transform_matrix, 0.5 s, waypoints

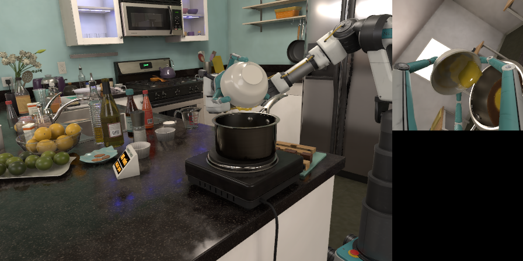R 677 -44 277, 28 95 11, 3 10 -99, 107, tips 0 -59 198, 50 31 199, -52 34 199. Base. Camera 1134 529 371, -45 -85 -28, -87 48 -5
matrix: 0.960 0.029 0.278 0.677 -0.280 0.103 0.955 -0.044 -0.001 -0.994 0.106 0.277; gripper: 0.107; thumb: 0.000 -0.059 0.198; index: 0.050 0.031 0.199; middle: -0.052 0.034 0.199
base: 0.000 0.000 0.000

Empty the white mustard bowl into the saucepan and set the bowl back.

matrix: 0.960 0.007 0.279 0.677 -0.279 0.025 0.960 -0.042 0.000 -1.000 0.026 0.275; gripper: 0.092; thumb: 0.000 -0.022 0.194; index: 0.002 0.003 0.188; middle: -0.003 0.004 0.189
